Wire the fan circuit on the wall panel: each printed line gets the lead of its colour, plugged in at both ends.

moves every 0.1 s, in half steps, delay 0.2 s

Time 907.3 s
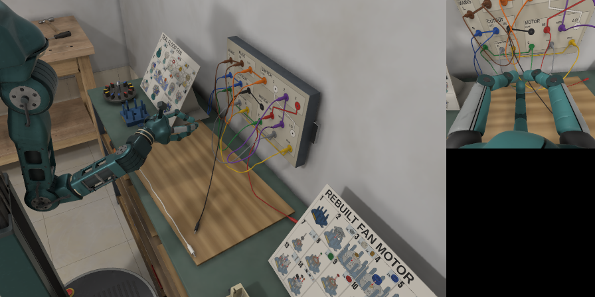C539 R474667479582523553532559426011t500487652i512507652m488507653e372686425

R503534443482510535500
R504532448482512535500
R505530452485514535500
R505530455486514534500
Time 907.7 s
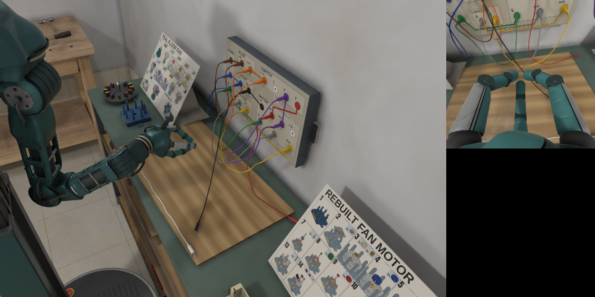C539 R473675465574549546515554417011t500487652i512507652m488507653e375687429

R504530458486516534500
R506528459488518533500
R507528461488520533500
R507530464490522532500
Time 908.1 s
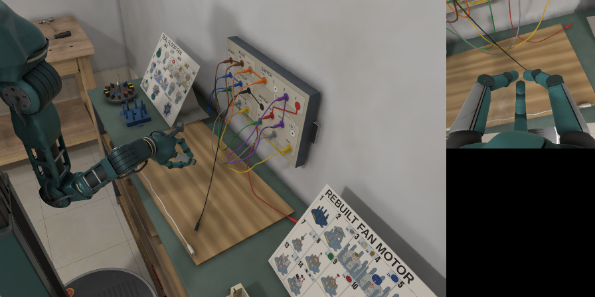C539 R474683455563571533493547412011t500487652i512507652m488507653e383688428

R508530465491522530500
R508530465491524530500
R509530464491524530500
R511532466493526529500
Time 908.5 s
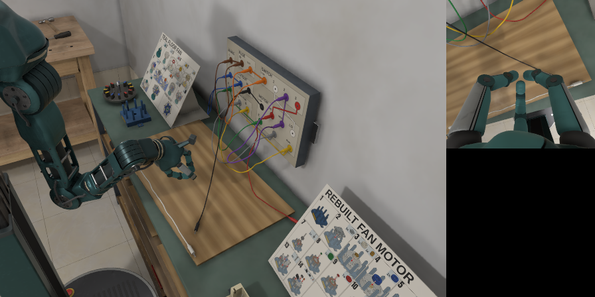C539 R474689447548585519470537412011t500487652i512507652m488507653e390688427

R512532467494526528500
R512534467494528528500
R514536466494528528500
R515538467495528525500
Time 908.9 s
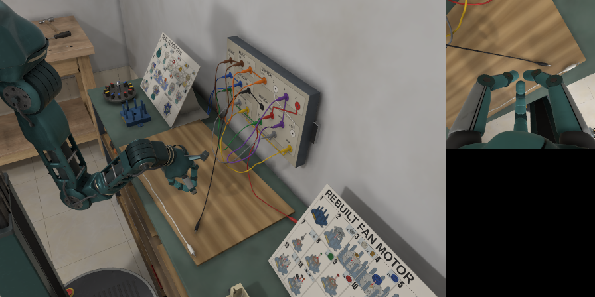C539 R476696439531595508447524419011t500487652i512507652m488507653e398687426

R518542468496530524500
R520544471496530524500
R521544475496526521500
R520544481497522515500
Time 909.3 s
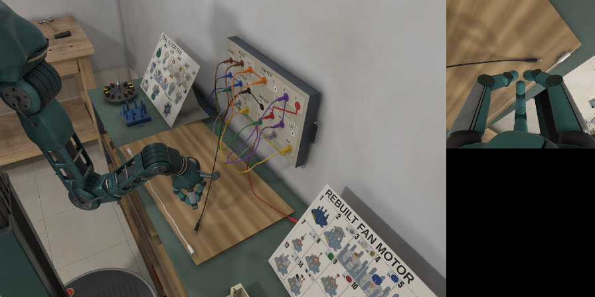C539 R478705432513599501428510431011t500487652i512507652m488507653e404686426

R518542488498514510500
R515536493
R509520498
hold
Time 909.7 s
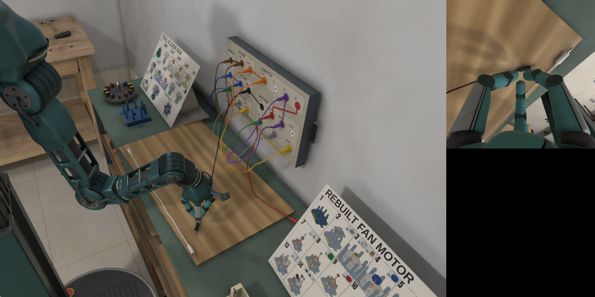C539 R482714427500600498417499444011t500487652i512507652m488507653e409685425

R500500500
hold
Rt500497500i510506500m498501500
Ri509505499
Ri510506500
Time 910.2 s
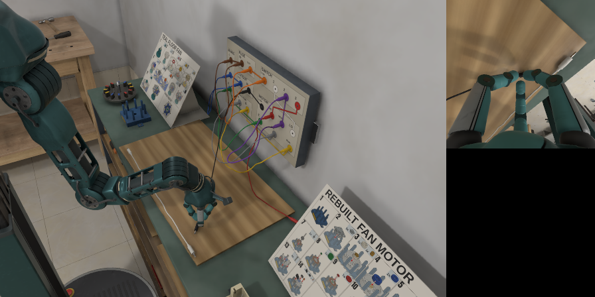C539 R483717427500600498417499444011t500487652i512507652m488507653e409685425

Ri512507501
Ri513507501
Ri512507501
Ri507504500
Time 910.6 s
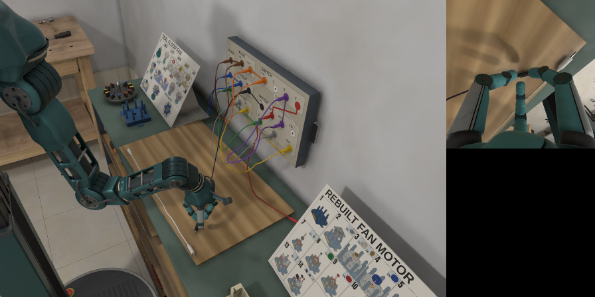C539 R483717427500600498417499444023t500484652i524514652m486508653e409685425

hold
hold
hold
R498500501500506500500
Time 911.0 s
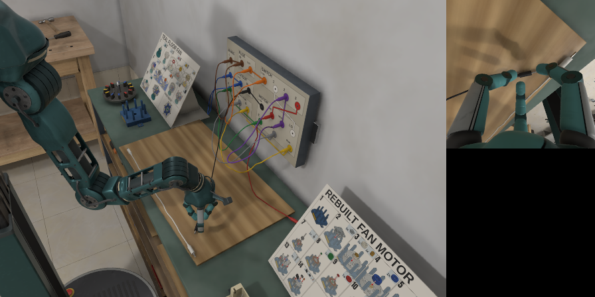C539 R483717427500600498417499444032t500484652i535520653m486508653e409685425

R497502503500512500500
R495504504500518500500
R493506503500524500500
R493506503500526500500
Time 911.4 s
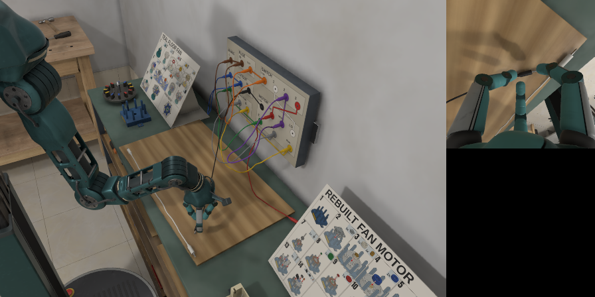C539 R483717427500600498414499449032t500484652i535520653m486508653e408686425

R494506505499524498500
R495504504499518498500
R497504503500514500500
hold
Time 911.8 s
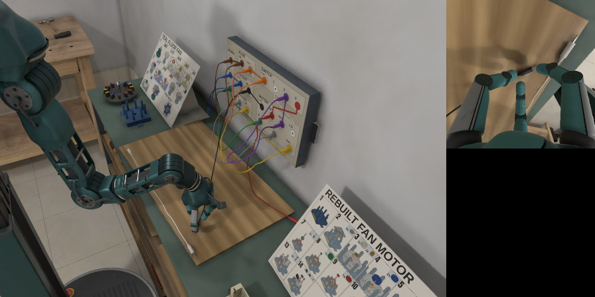C539 R482718428500600498406499465032t500484652i535520653m486508653e405686427

hold
hold
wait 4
R498506501500502500500
R500512503
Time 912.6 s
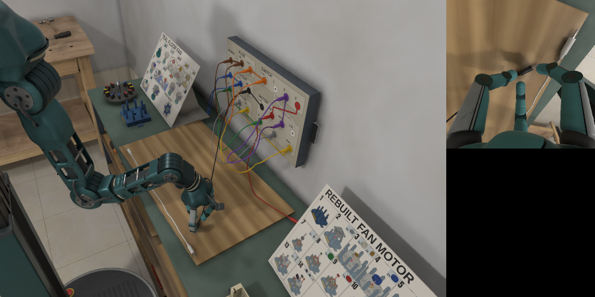C539 R481719428500600498405499469032t500484652i535520653m486508653e404687427

R500516503500502500500
R498518501
R498518501
R500514500
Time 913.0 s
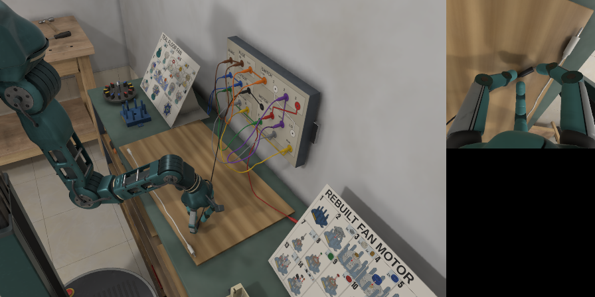C539 R481721429500600498405499470032t500484652i535520653m486508653e403687427

R500508500
hold
hold
Ri498499500
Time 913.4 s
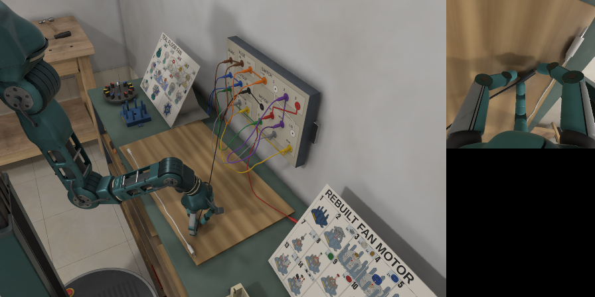C539 R481723428500600498405499470032t500484652i536521652m487508652e402687427

Ri497498500
Rt500508500m508495500
Ri496498500
hold
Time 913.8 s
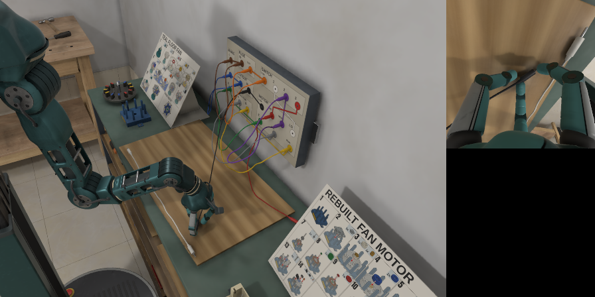C539 R481723429500600498405499470032t500484652i536521652m487508652e402687427

Rt500504500
Rt500506499i498499500
Rt500508498i499499500
Rt500509496
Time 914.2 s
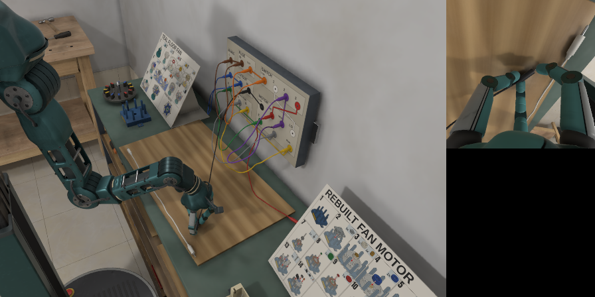C539 R481723429500600498405499470024t500490654i535520653m491505654e402687427

Rt500509495i499499499
Rt500504496
Rt500498500i499500498
Rt500496501i500500499
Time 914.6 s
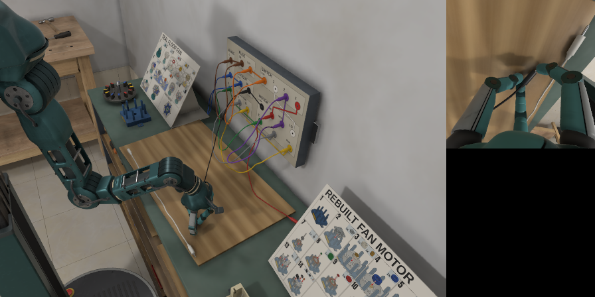C539 R481723429500600498405499470019t500496651i535520652m491505654e402687427

Rt500496502i501501500
hold
hold
Ri500500501
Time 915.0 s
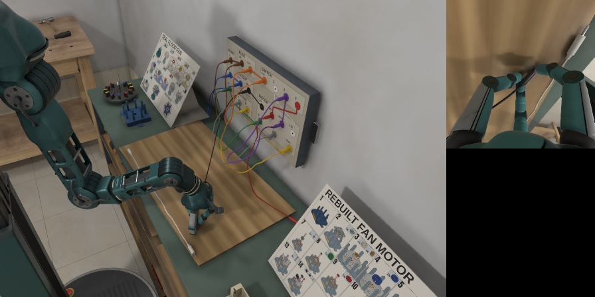C539 R481723429500600498405499470021t500493652i535520652m492504653e402687427

hold
hold
hold
hold
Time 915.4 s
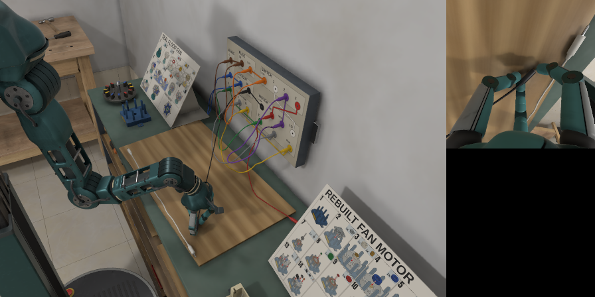C539 R481723429500600498405499470022t500492652i535520652m493504653e402687427

hold
hold
R500502500487500506500
R501500502472500510500
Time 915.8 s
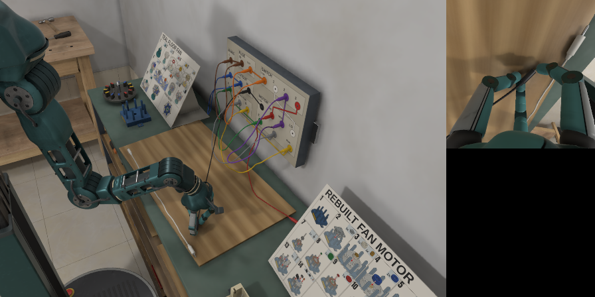C539 R481723429500600498405499470021t500492652i535520653m493504653e402687427

R501498502463500512500
R501498502463498512500
R501498502464498513500
R501496502466498512500
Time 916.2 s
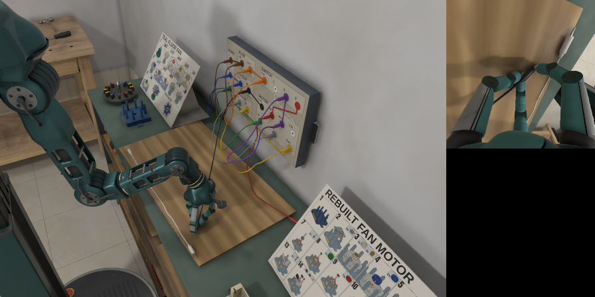C539 R481723428493597479405487471021t500492652i535520653m494504653e406686429

R503496503465498511500
R501498502465498511500
R501500502465498511500
R501500502466498512500
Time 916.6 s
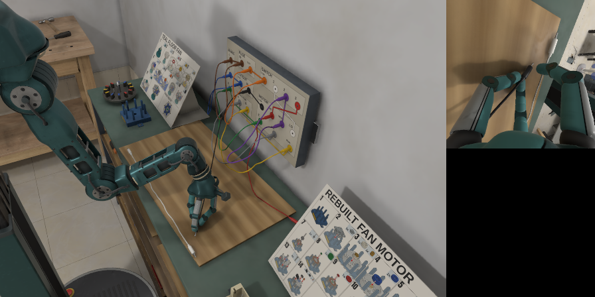C539 R481722428485588455408471475021t500492652i535520653m494504653e412685433

R501500502466496512500
R501500502468496511500
R498500501479498506500
hold
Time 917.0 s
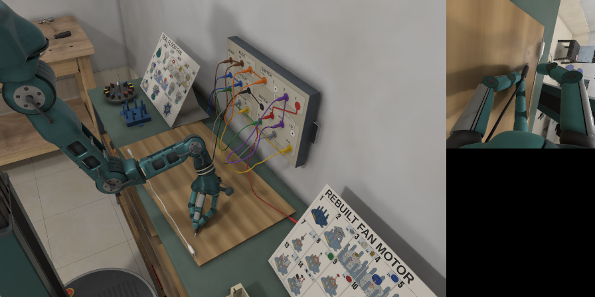C539 R481722428478572434411457482021t500491652i535520653m494504653e417682438

hold
R500500500500500500500
hold
hold
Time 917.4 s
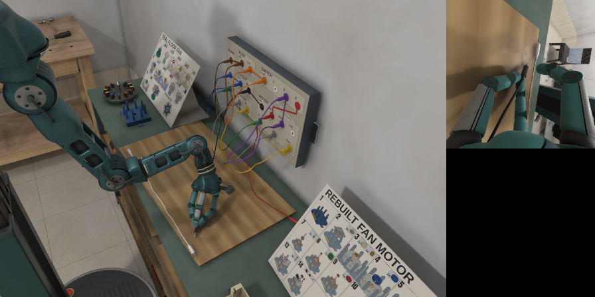C539 R481721428477568430412455485021t500491652i535520653m494504653e418682440

hold
Ri493496500
Ri496497502m500500499
Ri496497502m499500500
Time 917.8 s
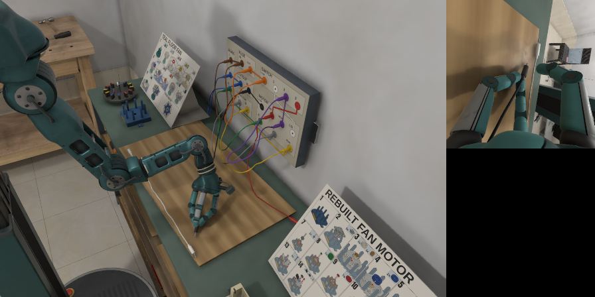C539 R481721428477567430412454485021t500491652i535520653m494504653e418682440

Ri495497502
hold
Ri495497501
Ri495497501
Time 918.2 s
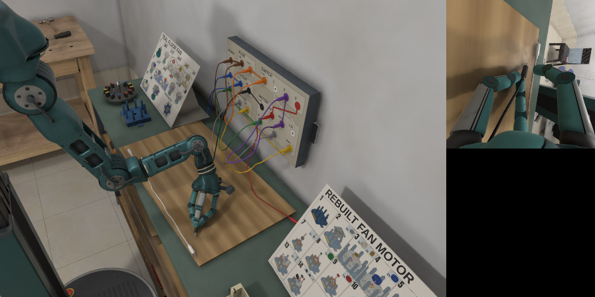C539 R481721428477568430412454485017t500491652i529516655m493504653e418682440

Ri495497501
Ri494497500
Ri493496499
Ri493496499
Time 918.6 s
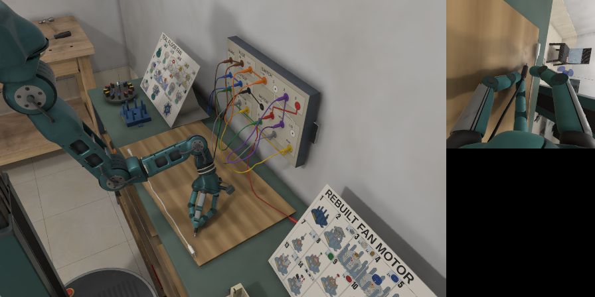C539 R481721428477568430412454485012t500491652i523513656m493504653e418682440

Ri493496498
Ri493496498
Ri492496498
Rm500500499
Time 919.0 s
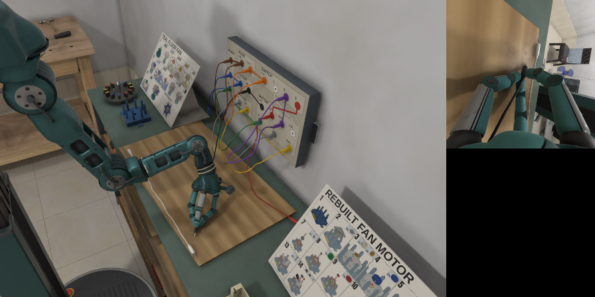C539 R481721428477568430412454485007t500491652i516509655m493504653e418682440

Rt500502500
Rt500503499m501499498
Rt500504499m502499498
Rt500505498m503498498
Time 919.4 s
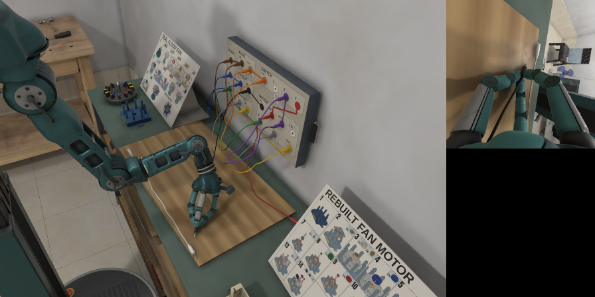C539 R481721428477568430412454485006t500490653i513508655m492505653e418682440

R497492497t500506497
R495482497
R491474495
R491470495
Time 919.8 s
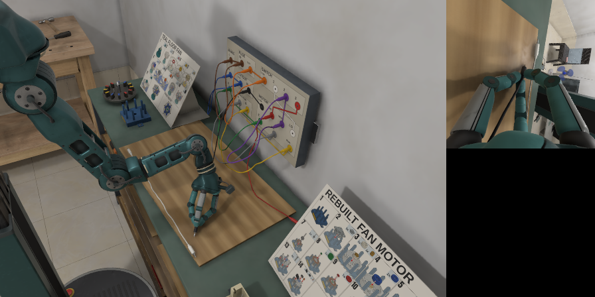C539 R481720427477568430412454485005t500492653i514508655m493504652e418682440

R493478495
hold
hold
hold
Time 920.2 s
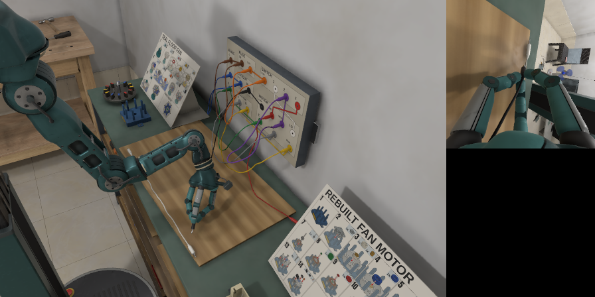C539 R479715427477568430412455485005t500492652i514508655m493504652e417682440

hold
R501496514501498502500
R500490528504494502500
R498486535508484504500
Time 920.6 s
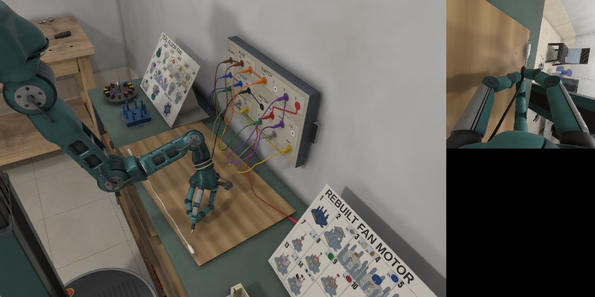C539 R479715427477568430412454485005t500492652i514508655m493504652e417682440

R498482535511478507500
R498478535515472509500
R501474536518468509500
R498472532519466508500
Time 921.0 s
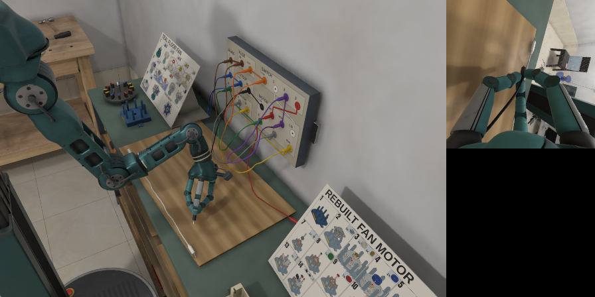C539 R480712434483571432417453471005t500492652i514508655m493504652e417682441

R498472530521466506500
R500472528521466504500
R502472524520468502500
R502472524518468501500
